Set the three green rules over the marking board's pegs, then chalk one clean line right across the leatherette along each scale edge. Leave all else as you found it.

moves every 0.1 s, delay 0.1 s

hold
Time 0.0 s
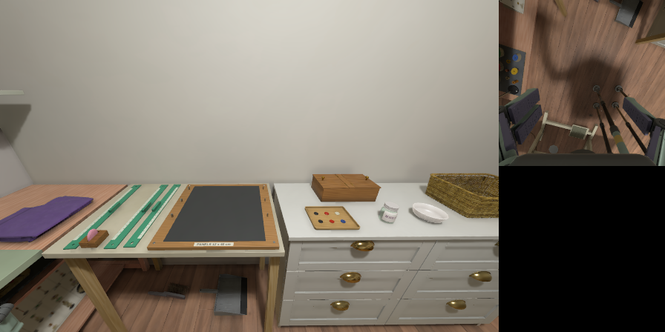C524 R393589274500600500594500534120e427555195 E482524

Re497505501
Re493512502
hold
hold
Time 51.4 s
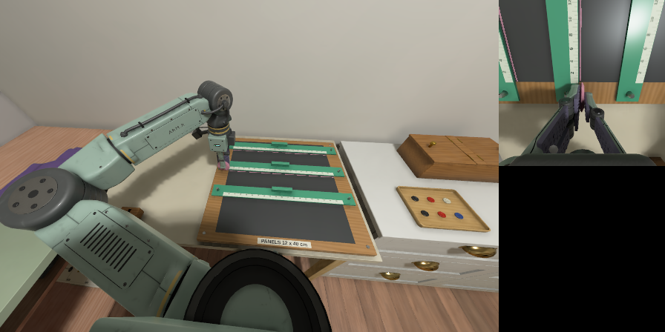C549 R475613352497600500494500400006e421564281 E505548

R505487464500500497500e490497474
R505491456499500496500e488499467
R506497453499500497500e488503466
R506502456499500497500e490508469
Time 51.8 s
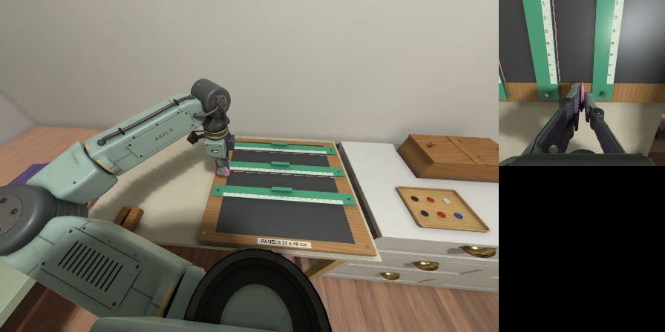C549 R477607338500600501494500400006e418563271 E505548

R505506466e492508475
R503509476499500498500
R502511488
R501513495
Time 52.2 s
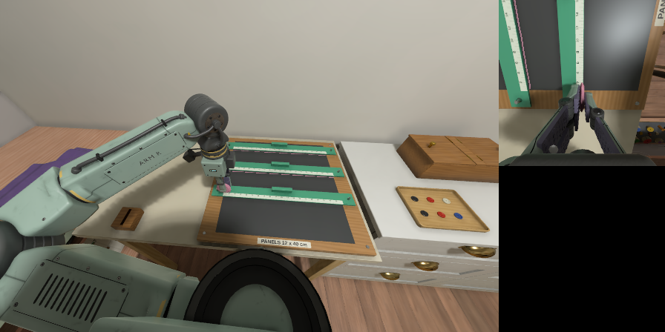C549 R479609323503600501494501400006e415566260 E505548

R500512500
R500510501
R500506502
R502504502
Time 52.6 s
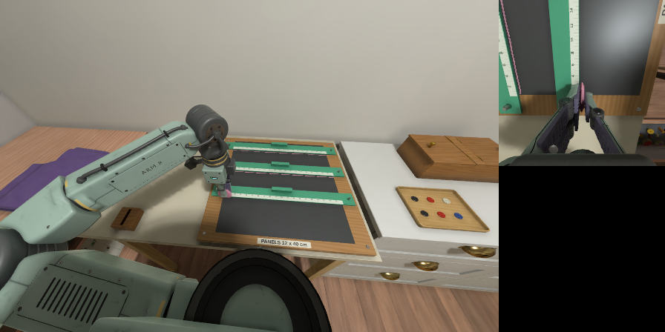C549 R479614322503600500494500400006e414569260 E505548

R505502501
R510501499
R519501499e504493514
R528501498e506490521
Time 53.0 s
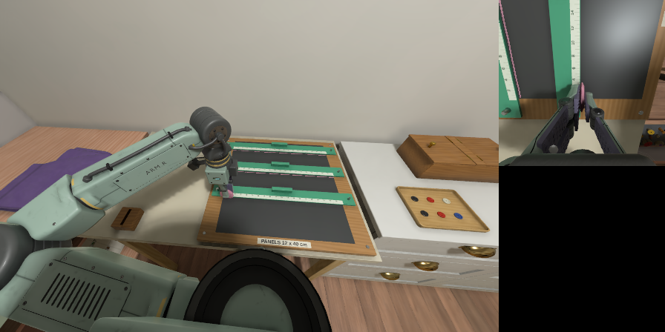C549 R482615322503600500494500400006e415569262 E505548

R538501497e510489531
R545501497500500499500e513491538
R547501496e518490542
R548501496e521488543
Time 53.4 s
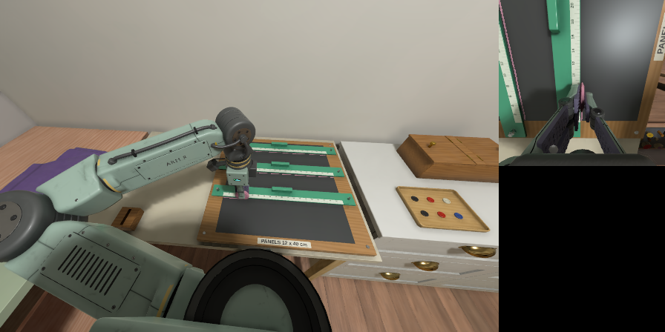C549 R496615322503600500494500400007e419564274 E505548

R547501496e525488543
R548501496e529487543
R548501496e532487542
R548501497e536488541
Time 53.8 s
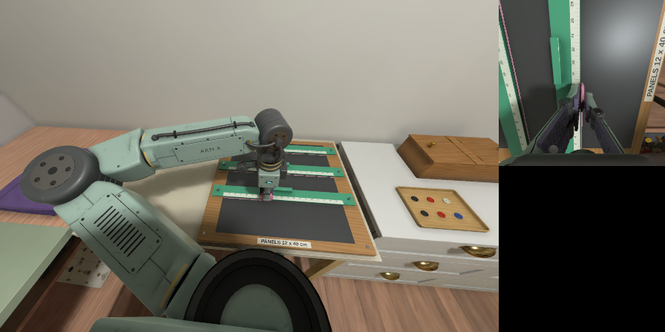C549 R516615321503600500494500400006e428559293 E505548

R548501497e538490539
R548501496e541490536
R547501496e542490532
R547500497
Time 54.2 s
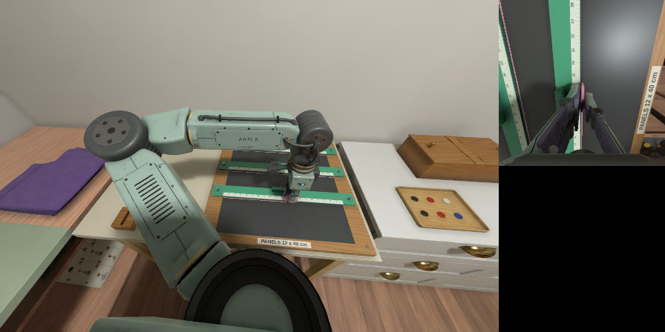C549 R536615319503600500494500400007e445553310 E505548

R548501497
R548501496
R548501496e548495521
R545501497e546492515
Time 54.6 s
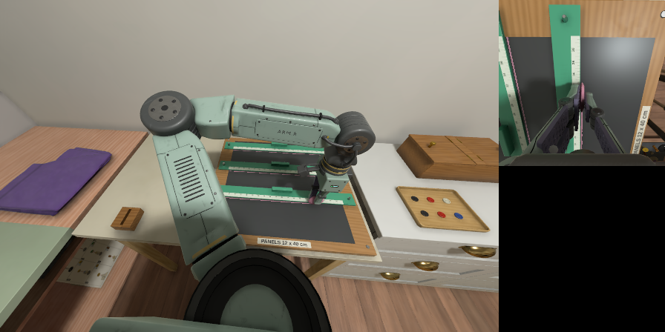C549 R556615318503600500494500400007e464550322 E505548

R542500497e542500514
R535500498e535516515
R526500498e526517512
R520500499e520507506
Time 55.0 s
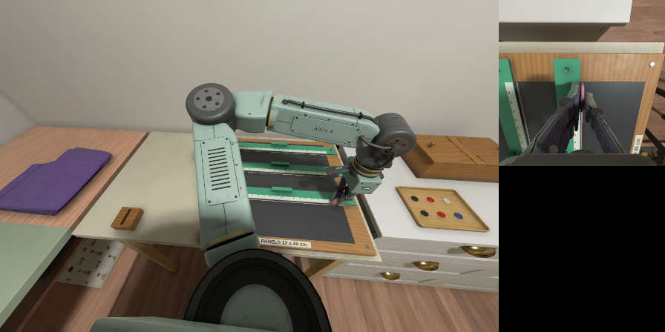C549 R573615317503600500494500400006e482551329 E505548

R514500499
R510498499
R505494497
R501489495
